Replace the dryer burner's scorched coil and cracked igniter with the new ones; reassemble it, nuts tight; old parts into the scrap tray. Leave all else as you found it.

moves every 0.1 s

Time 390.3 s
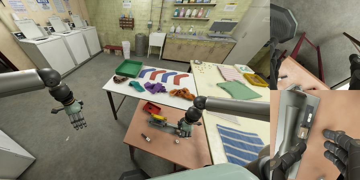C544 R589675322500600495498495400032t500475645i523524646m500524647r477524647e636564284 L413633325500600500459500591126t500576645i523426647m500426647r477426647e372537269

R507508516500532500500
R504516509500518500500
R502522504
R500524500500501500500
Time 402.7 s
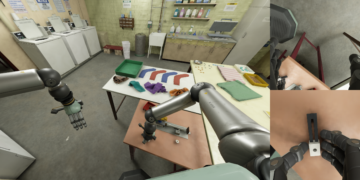C544 R527696315503600504565495576021t500480645i523518647m500518646r477517646e581577324 L414633325500600501458500591126t500576645i523426647m500426647r477426647e372537269

Rt500505500i500496500m500496500r500496500
Rt500503499i500499500m500499500r500501500
Rt500505498i500498499m500498499r500499499
R500499499
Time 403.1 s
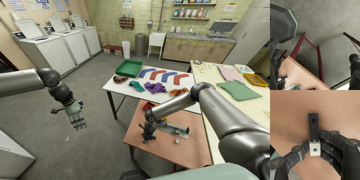C544 R527696315503600504565495576017t500482645i523516647m500517647r477516646e581577324 L414633325500600501459500591126t500576645i523426647m500426647r477426647e373537269

R500495499t500505498i500497499m500496499r500496499
R501490499
R501487499
R501486499
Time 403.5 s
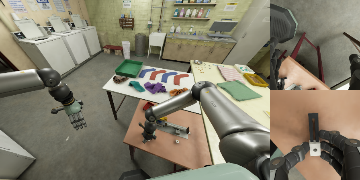C544 R527693315503600504565495576017t500482644i523515646m500516647r477515646e582575324 L414633325500600501459500591126t500576645i523426647m500426647r477426647e373537269

R500491499
hold
R501499499
R501499499
R503498499500502500500
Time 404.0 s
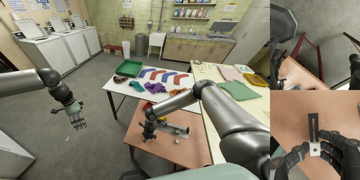C544 R527691315503600504565495576017t500482644i523515646m500516647r477515646e583573324 L414633325500600501459500591126t500576645i523426647m500426647r477426647e373537269

R512494501500514500500
R524490503500528500500
R534486505500539500500
R539484506500545499500
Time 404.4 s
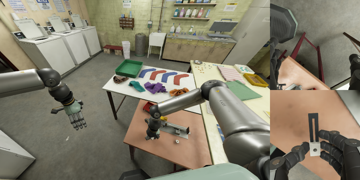C544 R536687316504600502588495548017t500482644i523515646m500516647r477515646e593572321 L414633325500600501459500591126t500576645i523426647m500426647r477426647e373537269

R541482506500549499500
R541483506500548500500
R540483506500548500500e540487476
R540483506500548500500e535487475
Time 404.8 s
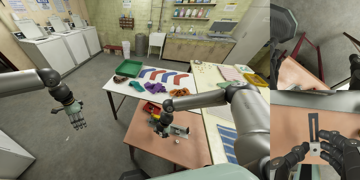C544 R553680319505600499597495477017t500482644i523515646m500516647r477515646e611567312 L413633325500600501458500591126t500576645i523426647m500426647r477426647e372537269

R540485506500549499500
R541488507500549499500
R541492507500548500500
R540496506500547500500
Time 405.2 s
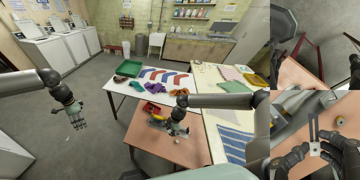C544 R570675323503600496558495418017t500482644i523515646m500516647r477515646e625564299 L413633325500600501459500591126t500576645i523426647m500426647r477426647e372537269

R538497505500546499500
R535498505500544499500
R529499505500540500500e512495483
R525501503500536500500
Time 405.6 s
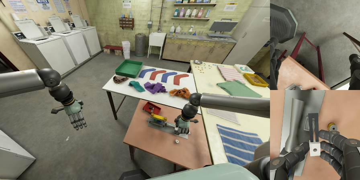C544 R585674325499600495495495400017t500482644i523515646m500516647r477515646e633563288 L413633325500600501458500591126t500576645i523426647m500426647r477426647e372537269

R519505503500524499500
R514509501500512499500
R507507500
R502502499501501500500
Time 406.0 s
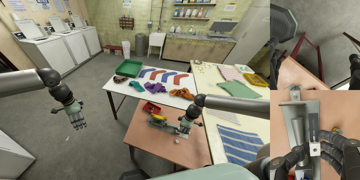C544 R592677326499600495471495404017t500482644i523515646m500516647r477515646e635563286 L413633325500600501459500591126t500576645i523426647m500426647r477426647e372537269

hold
R499498499500500500500
hold
R500499499
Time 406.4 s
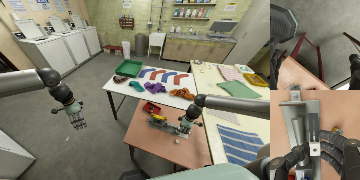C544 R592677327499600495471495404017t500482644i523515646m500516647r477515646e635563285 L413633325500600501459500591126t500576645i523426647m500426647r477426647e372537269

hold
Rm500496499
R499499498
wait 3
R499502499
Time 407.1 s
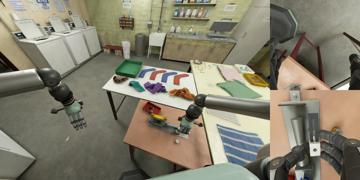C544 R592677326499600495471495404016t500482644i523515646m500516647r477515646e635563285 L413633325500600501459500591126t500576645i523426647m500426647r477426647e372537269

R499506499
R500509498
R500510498
R500512499
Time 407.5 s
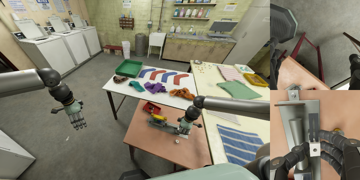C544 R592681326499600495471495404016t500482644i523515646m500516647r477515646e634564287 L413633325500600501458500591126t500576645i523426647m500426647r477426647e372537269

R500514499
R500514499
R500513499
R500508499t500504499i500499500m500495498
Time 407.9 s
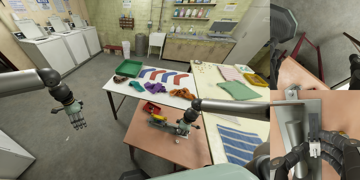C544 R592687326499600495471495404016t500482644i523515646m500516647r477515646e632567289 L413633325500600501459500591126t500576645i523426647m500426647r477426647e372537269

hold
hold
R500500498t500504499m500497499r500498500
Rt500501500i500499500m500499500r500499500
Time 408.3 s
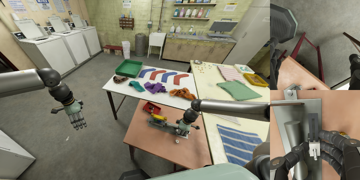C544 R592688326499600495471495404016t500482645i523515646m500516646r477515646e632567289 L413633325500600501459500591126t500576645i523426647m500426647r477426647e372537269

Rt500500499i500501500m500501500r500501500
Rt500499500
R500500499500501500500i500502500m500501500r500501500
R500497499t500499500m500501500r500502500
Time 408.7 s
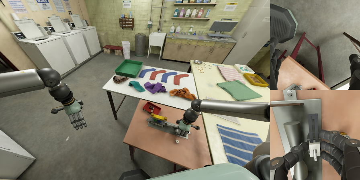C544 R592688326499600495471495405019t500480645i523516647m500517647r477516646e632567289 L413633325500600501458500591126t500576645i523426647m500426647r477426647e372537269

R500486499t500497500i500503500m500503500r500503500
R500474499t500493500i500508500m500507500r500507500
R498470496500499500500t500493500i500509500m500508500r500508500
R495474491500494500500
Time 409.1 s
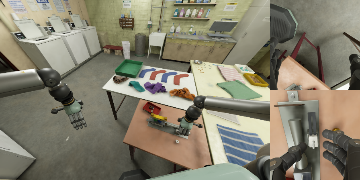C544 R591678325499600495472495404031t500475645i523524647m500524647r477523646e635564285 L413633325500600501459500591126t500576645i523426647m500426647r477426647e372537269

R492483485500478500500
R491493480500461500500
R489501477500453500500e499499502
R489507476500454500500r500501500e497500505
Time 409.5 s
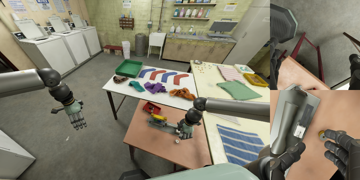C544 R587676317502600495527495404035t500473645i523526647m500526647r477525646e636563283 L413633325500600501458500591126t500576645i523426647m500426647r477426647e372537269

R489517478500462500500
R491527480500472500500
R495529486500483500500
R497526492500490500500
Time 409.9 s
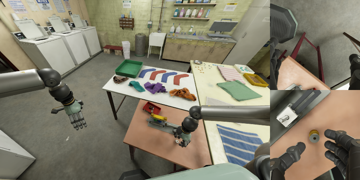C544 R585687310504600496560494420035t500473645i523526647m500526647r477526646e634567287 L413633325500600501459500591126t500576645i523426647m500426647r477426647e372537269

R499515496500495501500
hold
R500499499
hold
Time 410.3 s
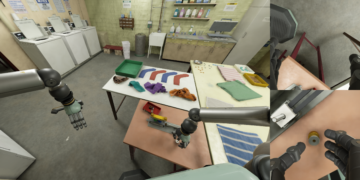C544 R584690310503600496563495422035t500473645i523526647m500526647r477526646e633568288 L413633325500600501459500591126t500576645i523426647m500426647r477426647e372537269

R500500499
R500504499
R500509499
R500511499
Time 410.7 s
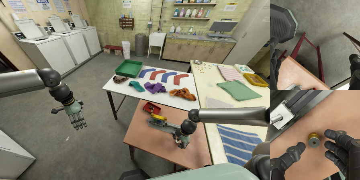C544 R584693310503600496563495422035t500473645i523526647m500526647r477526646e632569288 L413633325500600501458500591126t500576645i523426647m500426647r477426647e372537269

R500510500
R499506499
hold
R500499499
hold
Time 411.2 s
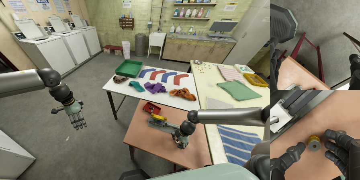C544 R584695310503600496563495422035t500473645i523526647m500526647r477526646e631571290 L413633325500600501459500591126t500576645i523426647m500426647r477426647e372537269

hold
hold
hold
R500499500
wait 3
Rt500503500i500496500m500496500r500497500
Rt500507500i500493500m500493500r500494500
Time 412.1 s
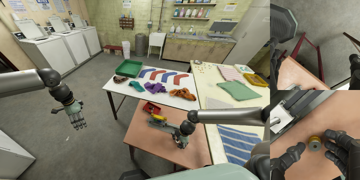C544 R584695310503600496563495422034t500473645i523525647m500525647r477525646e631571290 L413633325500600501459500591126t500576645i523426647m500426647r477426647e372537269

Rt500510500i500490500m500490500r500490500
Rt500505500i500495500m500495500r500496500
Rt500505500i500495500m500495500r500495500
Rt500502499i500499500m500498499r500500499
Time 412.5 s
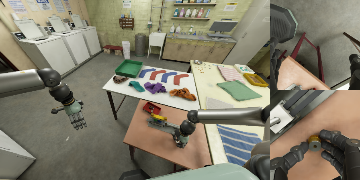C544 R584695310503600496563495422022t500480645i523517647m500519647r477518646e631571290 L413633325500600501459500591126t500576645i523426647m500426647r477426647e372537269

Rt500505498i500498499m500496498r500499499
Rt500505498r500499499
R500497499t500505498i500498499m500495498r500498500
R500493499m500495499
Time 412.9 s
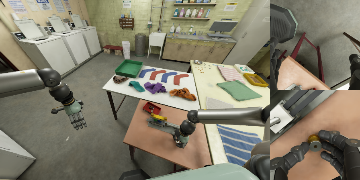C544 R584695310503600496563495422020t500481644i523515646m500519647r477517645e631571289 L413633325500600501459500591126t500576645i523426647m500426647r477426647e372537269

R500488499t500504499
R499486499
R499488499m500494498
R500494499
